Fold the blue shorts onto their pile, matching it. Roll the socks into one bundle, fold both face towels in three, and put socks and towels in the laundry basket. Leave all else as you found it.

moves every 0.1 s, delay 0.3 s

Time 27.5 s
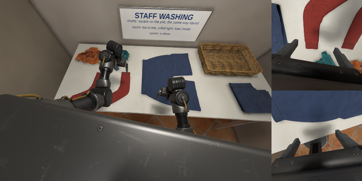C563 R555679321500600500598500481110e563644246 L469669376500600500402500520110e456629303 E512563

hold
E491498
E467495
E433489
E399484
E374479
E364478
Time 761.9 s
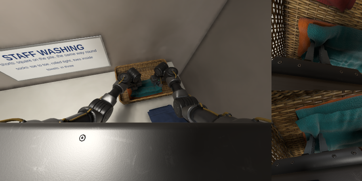C563 R544699363499600502404500473014e565631291 L498699350500600502596499527020e458631285 E500563

R503501501 L496502498
R503501501500500499504 L496501498500500500505
R503501501 L495502499
R503501501500500500505 L495502499500500500505
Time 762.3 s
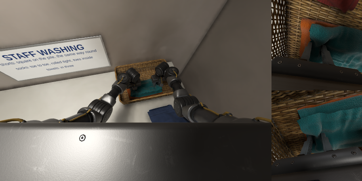C563 R545699364499600502404500473028e566630292 L496699350500600501596500527030e457632285 E500563

R504501501 L495501499
R504501501500500500505 L496501499500500501504
R504501501 L496501499
R503501501500500500505 L496501499500500500505
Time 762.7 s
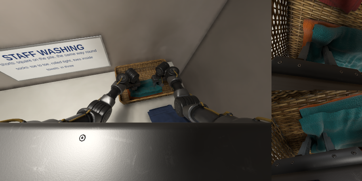C563 R547700364499600502404500473037e566630292 L495699350500600502596500527040e456633284 E500563

R504501501 L495501499
R503501501500500500504 L496502499500500500505
R504501501 L496502499
R503501501 L497501499
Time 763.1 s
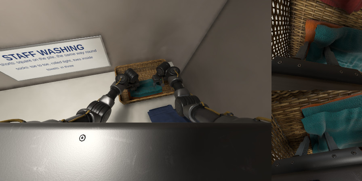C563 R548700364499600502404499473048e567630292 L493699349500600502596500527050e455633283 E500563

R503501501 L497501499
hold
hold
R504501501500500499497 L496501499499499501496
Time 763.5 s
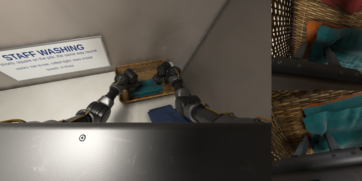C563 R549700365499600502404499473052e567630293 L492699349500600502596499527055e454634282 E500563

R507501501500501499495 L493501498499499501493
R509501502 L492501497
R511501502501501498497 L492502497500500501495
R511501502 L493501498
R510501502500500498497 L493501498500500502496
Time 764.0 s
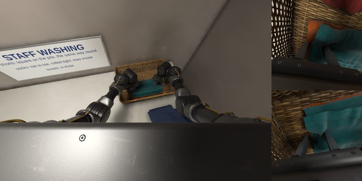C563 R550700365498600502404499473048e568630293 L491699349500600502596499527049e454634281 E500563

R509501502e507496505 L493501498
R508500502500500499497e508495505 L494500499499500501496
R509500502 L494500499
R508501501500500500497 L495499499500500500497
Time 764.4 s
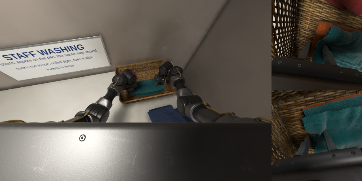C563 R553700366500600502404500473043e570629294 L489700348499600502596500527040e452635280 E500563

R508501501 L494500498
R507501502500500500497 L494500498500500500496
R507500502 L494500498
R507500502 L495500499500500500496
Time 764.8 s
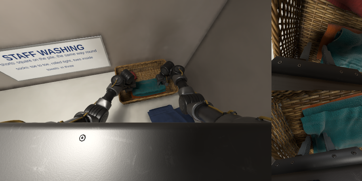C563 R556700366500600502404500473038e572628295 L486700347499600502596501527033e451636279 E500563

R508501502 L494500499
R507501502 L495500499
R505501502 L496500499
hold
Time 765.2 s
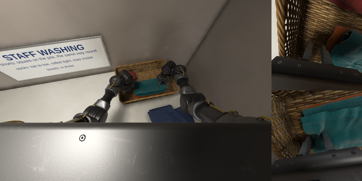C563 R558700367500600502404500473035e574628295 L484700346499600502596501527025e450637278 E500563

hold
hold
hold
hold
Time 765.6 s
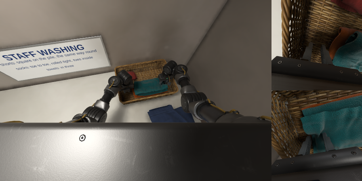C563 R560700367500600502404500473035e574627296 L483700346499600501596501527025e450637277 E500563

Le498498506
Le496496510
Le496495512
Le496495511
L503495500
L506486501
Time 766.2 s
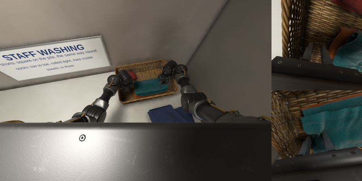C563 R560700367500600502404500473035e574627296 L483700346498600502596501527025e448636280 E500563

L510480502501500499500
L511480503
L513484503
L513488504
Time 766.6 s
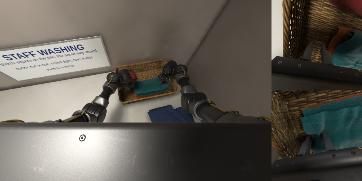C563 R560700367500600502404500473035e574627296 L484695346499600502596500527025e451635281 E500563

L514493504
L515497505
L516500505501500500500
L517500505
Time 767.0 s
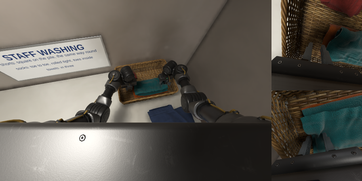C563 R560700367500600502404500473035e574627296 L489690348499600503596500527025e455633282 E500563

L518500505
L519500505
L520500505
L521500505
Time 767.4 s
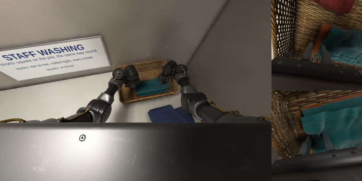C563 R560700367500600502404500473035e574627296 L496690350499600503596500527025e457631286 E500563

L517500505
L509500503
L502499501501500500500
hold
